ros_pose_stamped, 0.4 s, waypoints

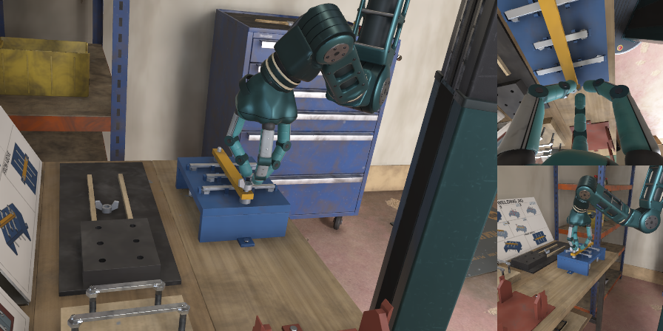R 258 252 114, 0 0 -100, -96 28 0, 15, tips 0 -16 152, 13 7 151, -14 8 152. Base. Camera 213 987 442, 7 -91 -40, -98 -14 13
pose: {position: {x: 0.2579, y: 0.2524, z: 0.1138}, orientation: {x: -0.601, y: 0.799, z: 0.003, w: 0.000}}
gripper: {position: 0.0146}
thumb: {thumb_x: 0.0000, thumb_y: -0.0161, thumb_z: 0.1518}
index: {index_x: 0.0130, index_y: 0.0075, index_z: 0.1515}
middle: {middle_x: -0.0136, middle_y: 0.0078, middle_z: 0.1519}
base: {forward: 0.0000, left: 0.0000, turn_left: 0.000}

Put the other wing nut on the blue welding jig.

pose: {position: {x: 0.2753, y: 0.2555, z: 0.1325}, orientation: {x: -0.630, y: 0.777, z: 0.003, w: 0.000}}
gripper: {position: 0.0166}
thumb: {thumb_x: 0.0000, thumb_y: -0.0171, thumb_z: 0.1528}
index: {index_x: 0.0140, index_y: 0.0085, index_z: 0.1525}
middle: {middle_x: -0.0140, middle_y: 0.0084, middle_z: 0.1519}
